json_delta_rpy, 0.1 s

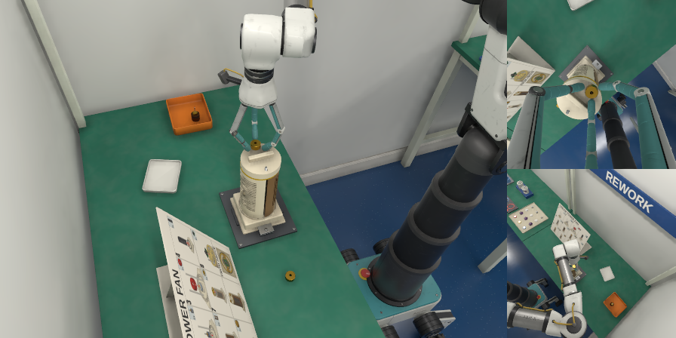R 481 -205 253, 0 1 -100, -95 -31 0, 31, tips 0 -22 199, 19 11 200, -19 11 200. Base. Camera 701 428 979, -20 -60 -78, -96 29 3

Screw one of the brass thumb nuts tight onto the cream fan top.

{"arm": {"rotation": {"roll": 0.0, "pitch": -0.1, "yaw": 9.8}}}
